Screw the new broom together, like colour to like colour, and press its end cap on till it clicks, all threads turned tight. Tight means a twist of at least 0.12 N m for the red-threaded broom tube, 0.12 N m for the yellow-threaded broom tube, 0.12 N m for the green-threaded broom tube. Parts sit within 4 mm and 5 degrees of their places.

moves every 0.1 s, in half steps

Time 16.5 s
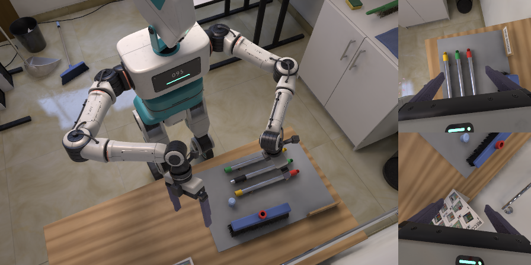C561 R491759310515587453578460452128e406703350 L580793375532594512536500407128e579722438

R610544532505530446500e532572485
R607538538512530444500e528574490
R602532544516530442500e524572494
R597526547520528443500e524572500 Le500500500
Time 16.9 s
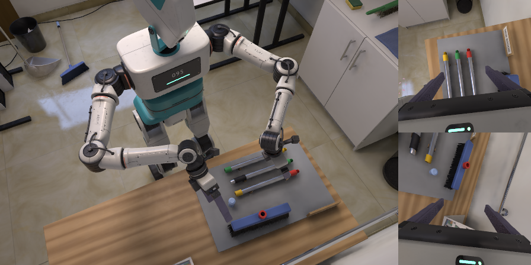C561 R518769320542578453537438431128e414719348 L580793375532594512536500407128e579722438

R590520549525526444500e524572503
R581514550528526447500e519568506
R571506549529526448500e518570510
R563500547532524451500
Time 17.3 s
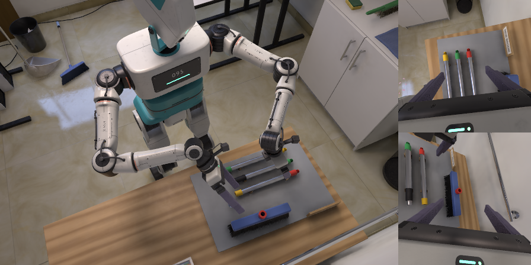C561 R535771330562567459498448414128e419734349 L580793375532594512536500407128e579722438

R554498542532522454500
R548496536531520458500
R539494531530516463500
R532492528526514467500
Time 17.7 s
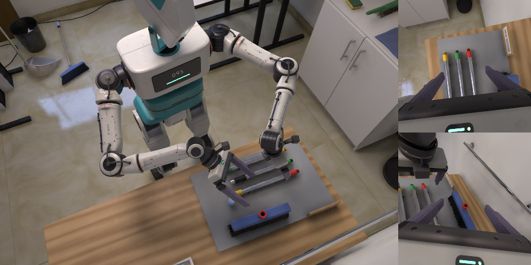C561 R545770338575555463473474407128e421746353 L580793375532594512536500407128e579722438

R526492522525514471500
R520492517522512474500
R515492513517510480500
R512494511513506485500
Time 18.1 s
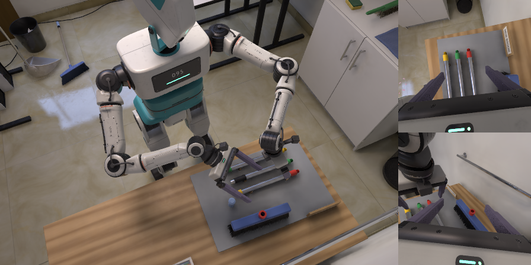C561 R549768341580548464463493407128e422754356 L580793375532594512536500407128e579722438

R508496507509504489500
R503498503505502494500
hold
hold
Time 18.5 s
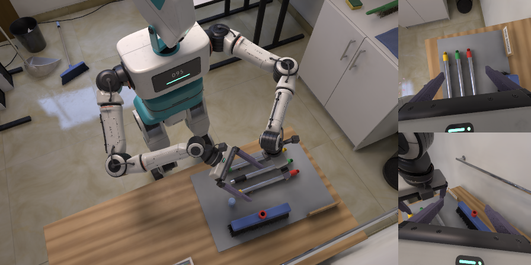C561 R550768342582545465461500408128e422757357 L580793375532594512536500407128e579722438

R505514491500500500460 L502522494500500500460
R513530476500500500460 L506548487502500501460
R522552456502500501460 L510578479502500501460
R528568440e516506506 L511596472500500500460
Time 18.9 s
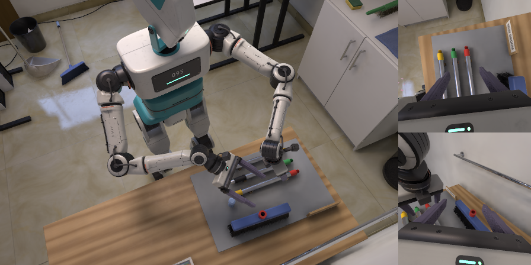C561 R552774337582546465461500408111e424758358 L581803372531594513536501407091e577727436

R529576433500502500460e522506508 L510586477498500499465
R530574436498502499474e529506509 L506560484498502499500
R522556453e526504507 L504528493
R513534469500500500500e517500504 L501508498
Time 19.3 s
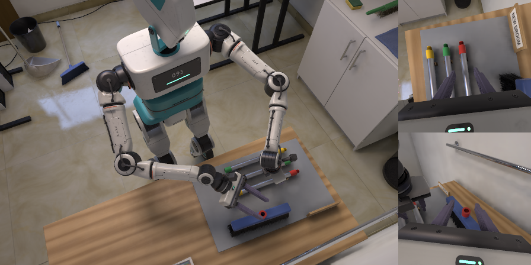C561 R559790323582545465460500408063e429759360 L583817368532594512535501406056e573735432

R506514484
R502506494
hold
hold
hold
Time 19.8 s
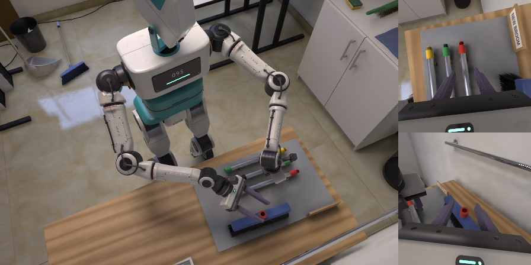C561 R560791322582546465460500408063e431759360 L583817368532594512535500406056e573734432

R496500499
R493500496
R493500496500498500500
hold
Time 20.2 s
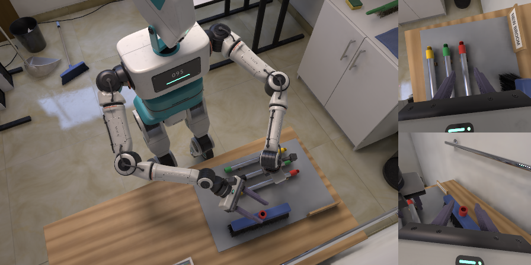C561 R558791321582546465461500408063e429759360 L583817368532594512535500406056e573734432

hold
hold
R504510498498500499496 L504514501500500500488
R507520498 L509528502
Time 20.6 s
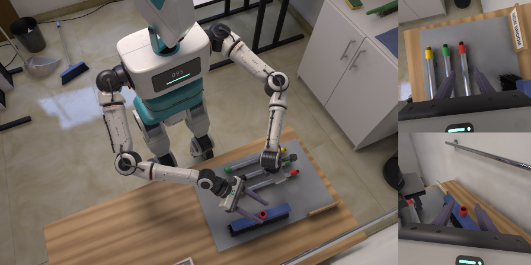C561 R559793321582545465461500408063e430759360 L583819369532594512535500406056e573735432

R507530498500502500500 L513540503
R508532497 L514542505
R505526497 L510532504
R506514500 L506520502
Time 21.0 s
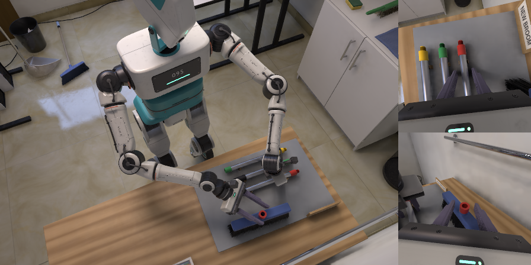C561 R560798321582545465461500408059e432762362 L586826370532594512535500406044e572739432

R501506498
L501502498
hold
R500500500
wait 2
R500500500500500500460 L499500502500500500460
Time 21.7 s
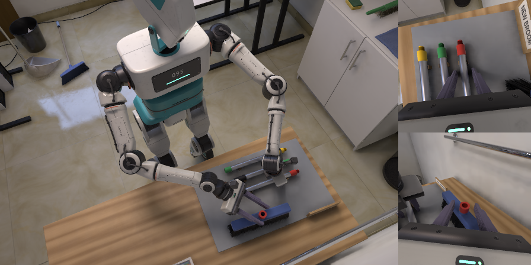C561 R561799321582545465460500408059e433762362 L586827369532594512535500406044e571740432

R500500500500500500460 L500500500500500500460
R500500500500500500460 L500500500501500498460
R500500500500500500460 L500500500500500500460e500492497
R500500500500500500466 L500500500500500500479
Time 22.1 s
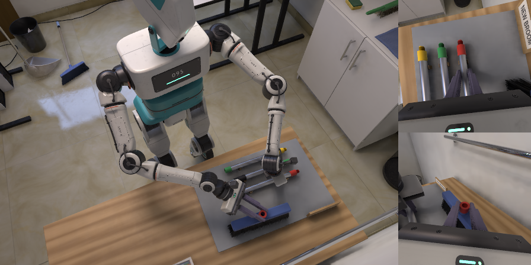C561 R561799321582545465460500408029e433762363 L586827369532594512535500406020e571739432

hold
R500492500 L500492500
R500478500 L500480500
R500452500 L500460506500500503500
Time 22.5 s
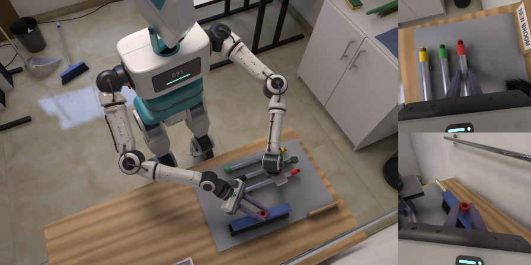C561 R561796321582545465460500408029e432761362 L586824370532594512535500406020e572738432

R500428500 L500440516498500506500
R493422508 L503434540493498515500
R482430524e475478480 L503440569489498528500
R465452541 L506446593486498538500
